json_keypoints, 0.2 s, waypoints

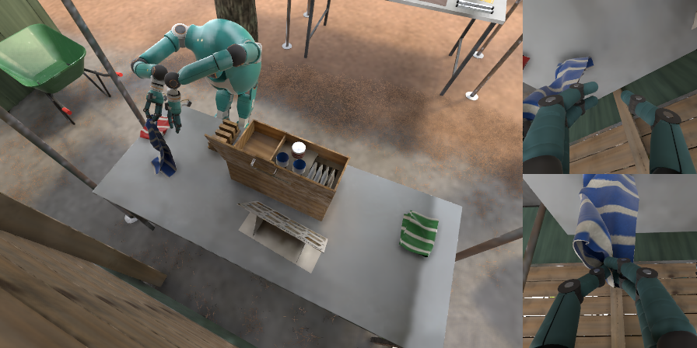R 656 -55 344, 74 -1 -67, 0 100 -2, 0, tips 0 -4 145, 12 0 145, -12 3 147. L 654 95 351, 41 -1 -91, 51 83 22, 32, tips 0 24 145, 12 -24 146, -12 -25 146. Base. Camera 1235 861 1382, -43 -23 -87, -42 91 -3
{"right": {"points": [567.7, -53.3, 424.9, 656.4, -64.6, 344.2, 656.3, -44.6, 343.8], "thumb": [0.0, -4.2, 145.1], "index": [11.5, 0.2, 145.4], "middle": [-11.5, 3.2, 147.0]}, "left": {"points": [604.8, 96.0, 461.0, 667.0, 116.9, 357.2, 640.6, 73.7, 345.6], "thumb": [0.0, 24.4, 145.0], "index": [11.5, -24.5, 146.1], "middle": [-11.5, -24.7, 146.1]}, "base": [0.0, 0.0, 0.000]}

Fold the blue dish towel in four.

{"right": {"points": [575.9, -54.5, 443.2, 655.5, -65.9, 353.5, 655.5, -45.7, 353.2], "thumb": [0.0, 23.5, 126.4], "index": [11.5, -20.3, 133.2], "middle": [-11.5, -20.4, 133.0]}, "left": {"points": [588.4, 97.8, 459.0, 656.0, 117.7, 358.3, 623.3, 78.1, 342.8], "thumb": [0.0, 26.3, 145.2], "index": [11.5, -25.3, 147.3], "middle": [-11.5, -24.3, 146.4]}, "base": [0.0, 0.1, 0.000]}
